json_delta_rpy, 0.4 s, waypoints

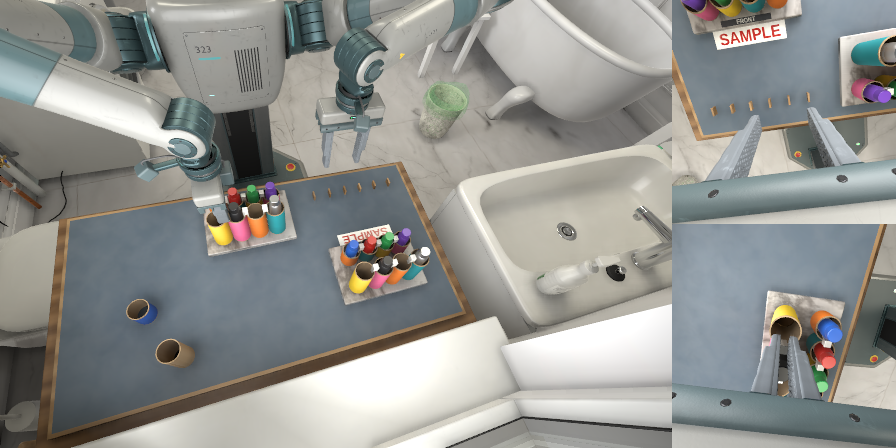R 504 -103 138, 0 0 -100, -100 5 1, 11. L 455 189 185, 0 0 -100, -5 -100 0, 64. Base. Camera 901 -46 778, -42 24 -88, 32 94 11

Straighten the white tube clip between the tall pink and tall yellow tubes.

{"right": {"position": {"x": -0.4, "y": -0.4, "z": 0.3}, "grip": 0.23}, "left": {"position": {"x": -0.4, "y": 0.2, "z": 0.3}, "rotation": {"roll": 0.1, "pitch": 0.0, "yaw": 0.0}}, "base": {"forward": 0.0, "left": 0.1, "turn_left": 0.0}}
